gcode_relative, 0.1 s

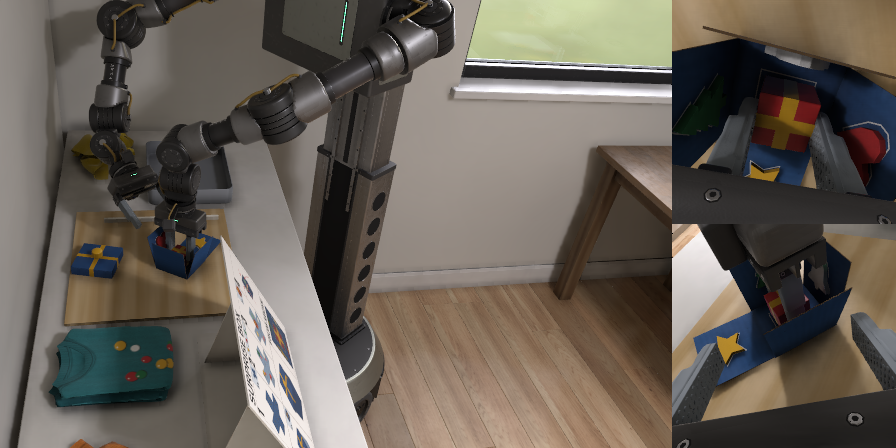R 498 -130 101, -1 87 -49, 100 0 -1, 97. L 498 -34 47, 0 0 -100, 36 -93 0, 39. Base. Camera 1304 975 1040, -68 -48 -56, -65 75 14

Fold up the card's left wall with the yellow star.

T1 G91 G1 X-7.2 Y-0.8 Z-2.6 A-0.1 B0.0 C-3.8 S97.1
T2 G91 G1 X0.0 Y0.0 Z0.0 A0.0 B0.0 C0.0 S33.3
